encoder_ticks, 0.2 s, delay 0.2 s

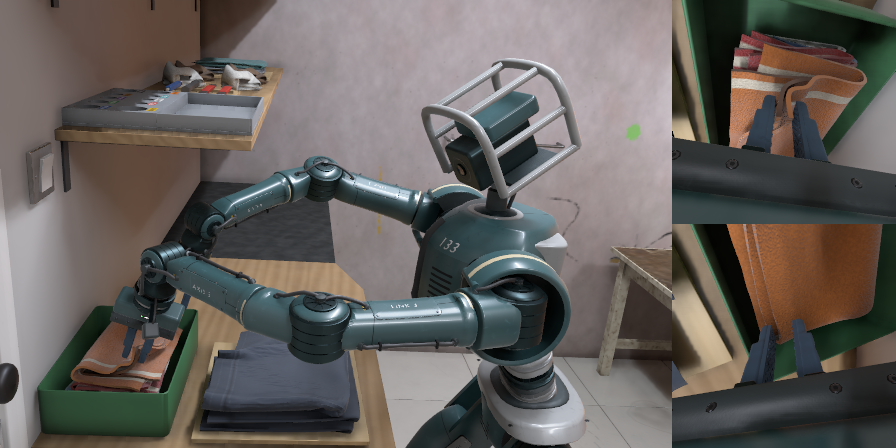R joints 105 12 -115 61 -79 66 -43, 640 -83 920, 31 1 -95, 95 1 31, 19. L joints 89 15 -82 52 83 -73 -55, 671 88 920, 31 -20 -93, 95 1 31, 19. Torso joints 321. Base. Camera 386 1117 1516, -5 -95 -31, -100 4 6
3244,2183,736,2741,1151,2799,1554,19,3055,2222,1110,2639,2997,1217,1423,19,321,0,0,2048

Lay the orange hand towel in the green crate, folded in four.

3255,2179,750,2729,1178,2844,1534,19,3071,2225,1116,2650,3013,1167,1434,19,321,0,0,2048
